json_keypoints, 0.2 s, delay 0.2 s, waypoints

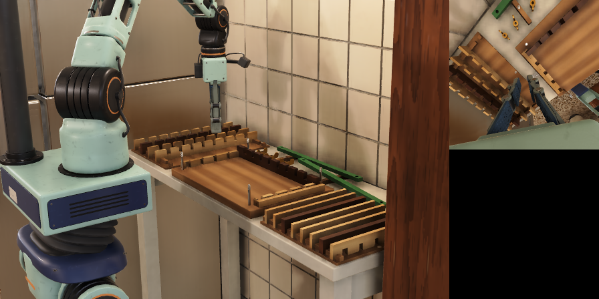R 484 290 99, 0 0 -100, -46 -89 0, 20. Base. Camera -465 -1295 590, 50 81 -29, 85 -53 -3
{"arm": {"points": [484.1, 290.3, 218.6, 493.7, 307.9, 98.6, 475.2, 272.3, 98.6]}, "base": [0.0, 0.0, 0.000]}

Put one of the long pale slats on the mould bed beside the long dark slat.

{"arm": {"points": [478.9, 314.4, 215.6, 485.6, 333.3, 95.6, 472.9, 295.2, 95.6]}, "base": [0.1, 0.0, 0.000]}
